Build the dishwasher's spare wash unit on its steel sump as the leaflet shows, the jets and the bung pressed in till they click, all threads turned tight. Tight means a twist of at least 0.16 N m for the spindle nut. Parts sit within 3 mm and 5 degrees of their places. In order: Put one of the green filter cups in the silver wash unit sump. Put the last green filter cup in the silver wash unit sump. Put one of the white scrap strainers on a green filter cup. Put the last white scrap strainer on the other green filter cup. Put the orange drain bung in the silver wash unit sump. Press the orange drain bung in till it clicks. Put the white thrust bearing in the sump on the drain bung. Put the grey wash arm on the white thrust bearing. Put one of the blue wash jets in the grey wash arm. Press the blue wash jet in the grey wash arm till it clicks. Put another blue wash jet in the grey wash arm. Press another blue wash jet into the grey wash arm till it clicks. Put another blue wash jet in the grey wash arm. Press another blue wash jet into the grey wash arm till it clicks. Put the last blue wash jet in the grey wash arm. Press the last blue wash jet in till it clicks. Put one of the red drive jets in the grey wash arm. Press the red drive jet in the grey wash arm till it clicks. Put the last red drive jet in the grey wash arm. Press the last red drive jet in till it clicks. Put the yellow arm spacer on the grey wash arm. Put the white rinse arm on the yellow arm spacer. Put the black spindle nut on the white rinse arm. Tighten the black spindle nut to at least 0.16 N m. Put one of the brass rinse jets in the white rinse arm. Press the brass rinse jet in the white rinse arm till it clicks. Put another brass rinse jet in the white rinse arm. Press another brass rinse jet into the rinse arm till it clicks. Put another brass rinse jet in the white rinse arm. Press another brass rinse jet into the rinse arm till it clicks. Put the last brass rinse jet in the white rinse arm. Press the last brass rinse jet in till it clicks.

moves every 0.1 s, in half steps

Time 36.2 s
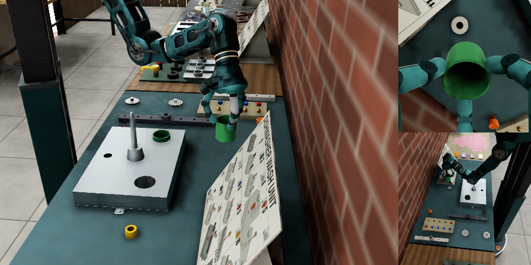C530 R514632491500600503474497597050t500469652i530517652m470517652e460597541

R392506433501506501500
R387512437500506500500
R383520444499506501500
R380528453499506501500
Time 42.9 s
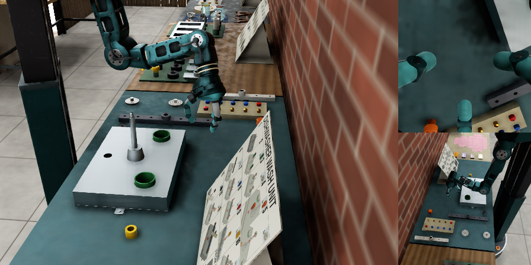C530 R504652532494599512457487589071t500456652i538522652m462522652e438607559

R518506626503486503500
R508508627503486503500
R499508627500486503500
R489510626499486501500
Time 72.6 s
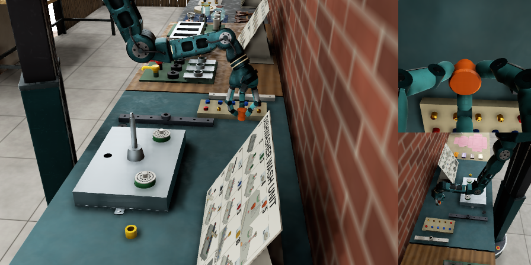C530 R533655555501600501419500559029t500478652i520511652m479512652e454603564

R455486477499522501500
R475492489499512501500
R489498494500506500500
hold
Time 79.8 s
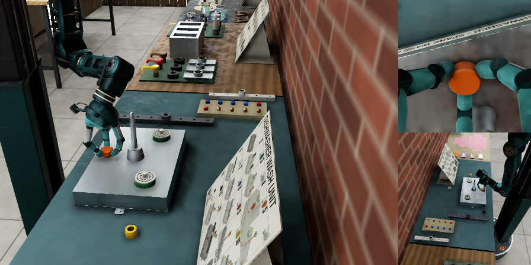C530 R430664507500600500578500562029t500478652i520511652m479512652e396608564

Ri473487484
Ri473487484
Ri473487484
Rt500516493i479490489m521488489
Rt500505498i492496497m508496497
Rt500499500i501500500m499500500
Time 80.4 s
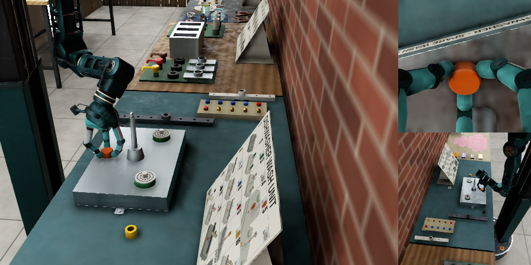C530 R430664507500600500578500562030t500478652i520512652m479512652e396608564

Rt500499500
Rt500498500i501501500m499501500
Rt500498500i501501500m499501500
Rt500494500i504502500m496502500
Rt500495500i504502500m496502500
hold
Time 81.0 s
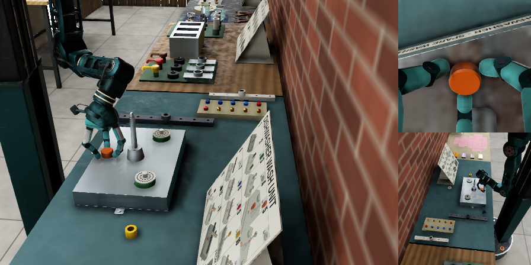C530 R429664507500600500578500562041t500471653i524514653m474515653e396608564

Rm499500500
R500500500
R500492500
R500482500
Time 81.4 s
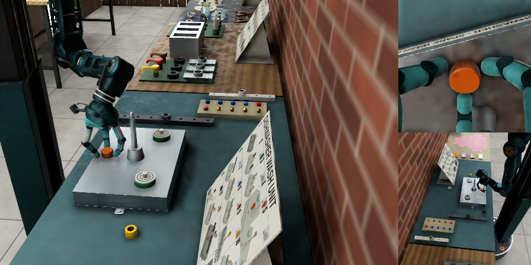C530 R429663507500600500578500562044t500470653i526515653m473515653e396608564

R500478500
R502478501
R502486501
hold
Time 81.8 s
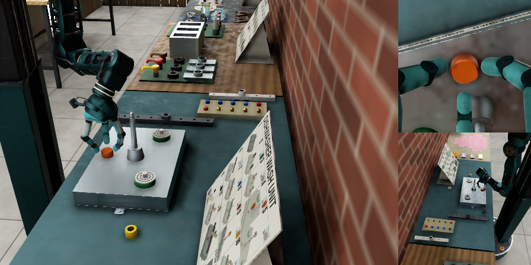C530 R430659507500600500578500562044t500470653i526515653m473515653e396608564

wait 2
Rt500505500i495497500m505497500
hold
Rt500505500i495497500m505497500
Rt500505500i495497500m505497500
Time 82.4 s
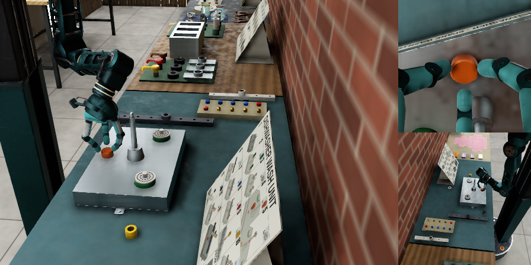C530 R430659507500600500578500562035t500474653i522513653m477513653e396608564

Rt500505500i495497500m505497500
Rt500505500i495497500m505497500
Rt500505500i495497500m505497500
Rt500505500i495497500m505497500
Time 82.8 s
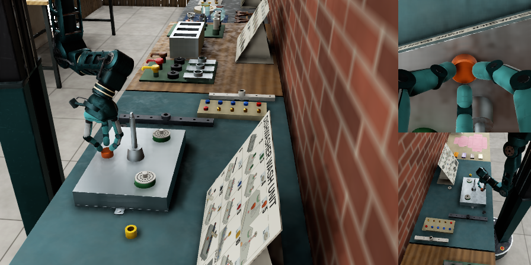C530 R430659507500600500578500562021t500481653i516509653m484509653e396608564

Rt500505500i495497500m505497500
Rt500505500i495497500m506497500
Rt500505500i495497499m506497499
Rt500505500i494497499m506497499
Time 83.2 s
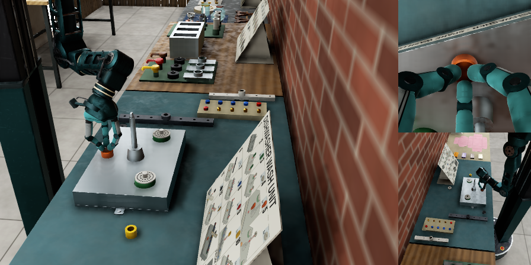C530 R430659507500600500578500562008t500487653i510506653m490506653e396608564

Rt500505500i495497500m505497500
Rt500505500i496497500m504497500
R500506500t500505500i496498500
R500512500t500511494i486492491m514492491
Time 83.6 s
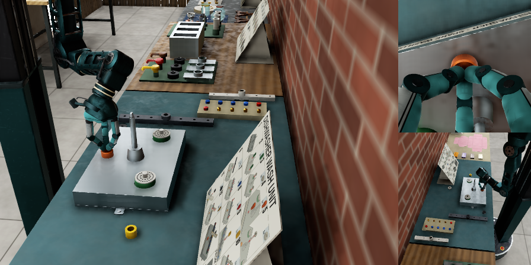C530 R430659507500600500578500562000t500492654i507504654m493504654e396608564

R500518500t500506496i492495495m509495495
R501524498t500505497i493496496m507496496
R500530500t500518490i477487484m523487484
R500536500t500531478i463479465m537479465
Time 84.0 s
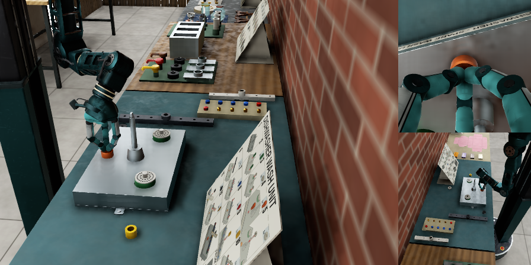C530 R430660507501600499578500562000t500493652i506504652m494503653e397607564

R500536497t500537470i457475451m543475451
R498536499
R498536499i458476452m542476452
hold
Ri458476453
R498530499t500530477i463478461m537478461
R498518499t500504493i486492486m514492486
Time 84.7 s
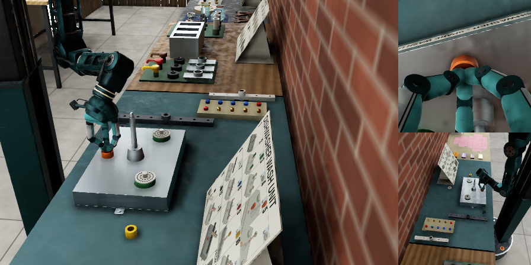C530 R430660507501600499578500562000t500494651i505503652m495503652e397608564

R498506499t500477500i521512500m479512500
R498496499t500464502i536521501m464521501
R499478494498498503500t500467503
R498468489494496505500t500476501
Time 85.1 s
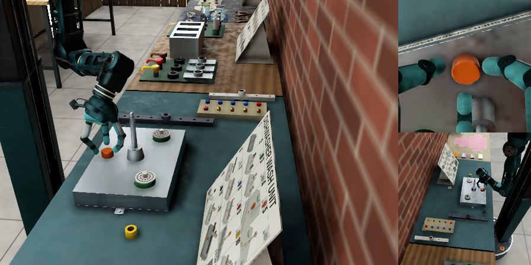C530 R430660506500600500578500562047t500468652i527516652m473516652e397608564

R501460478491492509500t500490500
R499454467488488514500
R500444458485484518500
R502434455482482522500
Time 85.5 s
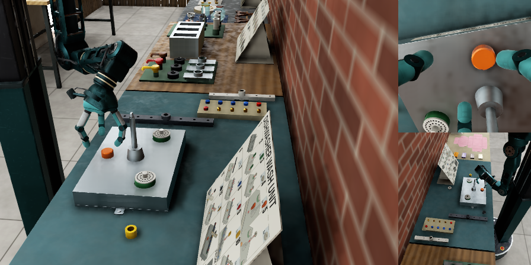C530 R429649500491599491572513568078t500453653i541524652m459524652e400608561

R502420455483478525500
R504404456484474530500
R513398458485470536500
R525400461490462539500
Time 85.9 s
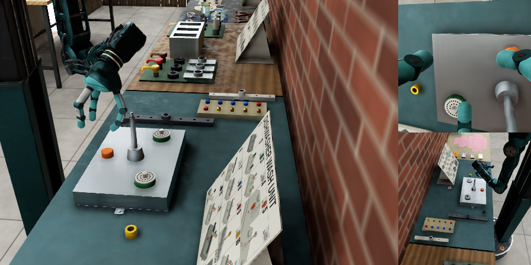C530 R430629490474593476553535577078t500453653i541524652m459524652e407608554

R537420465498456538500
R547446467503452534500
R558472470508450530500
R568494472510448527500
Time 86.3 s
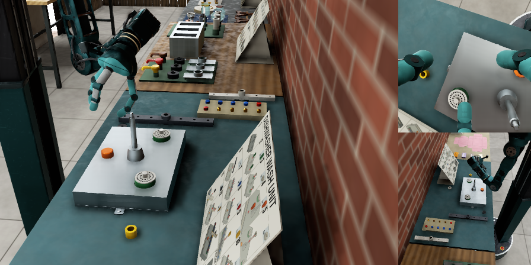C530 R439616483461586466515542589078t500453653i541524652m459524652e416607549

R579516475514446522500
R588534479517444517500
R596550485521444512500
R602562491523446506500
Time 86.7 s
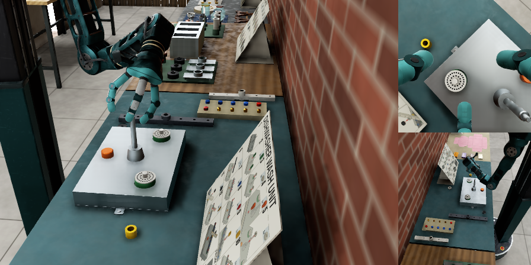C530 R457621478463584461474531591078t500453653i541524652m459524652e422606546

R602572501524448500500
R600580511528452495500
R595584521529456491500
R591586527530462489500
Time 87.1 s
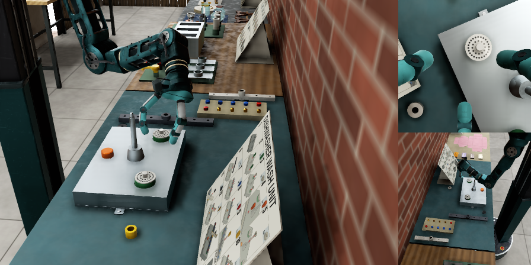C530 R476634479474590465446516583078t500453653i541524652m459524652e426605544

R589586533532466486500
R587584539533472484500
R578578538532478483500
R569568534529486484500
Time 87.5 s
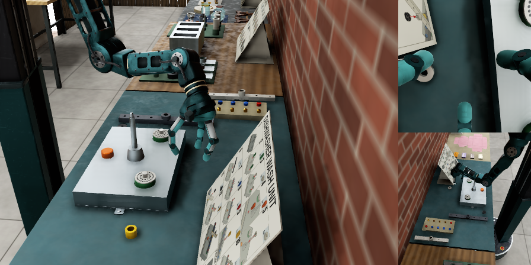C530 R496653487490598484428504569078t500453653i541524652m459524652e432602541

R563554525526492484500
R557542516521496488500
R548530505514498490500
R538520495509498494500
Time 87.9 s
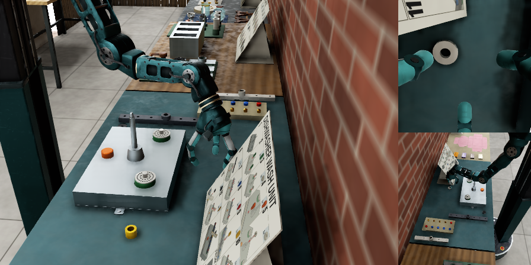C530 R509662491498600498425500566078t500453653i541524652m459524652e439598536

R525512493
hold
hold
R499502502
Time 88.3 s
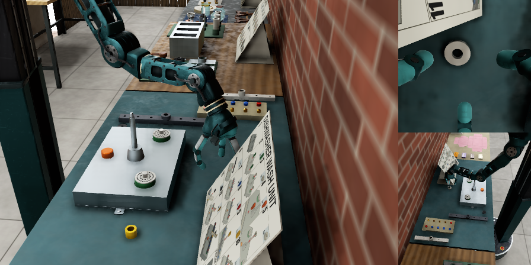C530 R512663490500600500425500566078t500453653i541524652m459524652e442596534

hold
R500512500
R500530500
R500548500
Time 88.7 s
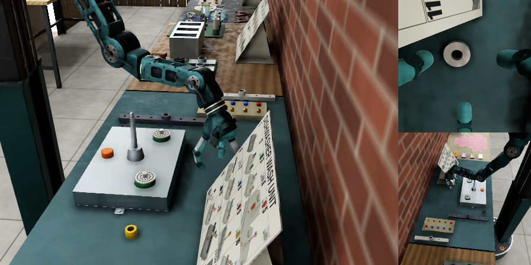C530 R512666490500600500425500566078t500453653i541524652m459524652e443596534

R500558500
R500552500501500498500
R500540500
R500524500
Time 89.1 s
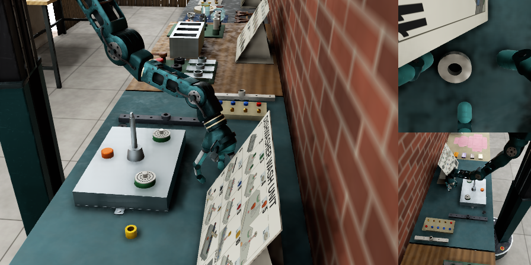C530 R512675490500600501425500566078t500453653i541524652m459524652e446593532

hold
R500504500
hold
hold
Rt500505500i496498500m504498500
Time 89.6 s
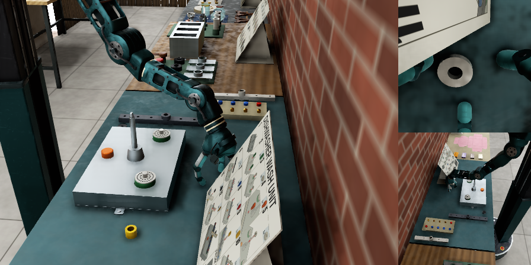C530 R512677490500600500425500566078t500453653i541524652m459524652e447593532

hold
Rt500505500i496498500m504498500
Rt500505500i496498500m504498500
Rt500505500i496498500m504498500
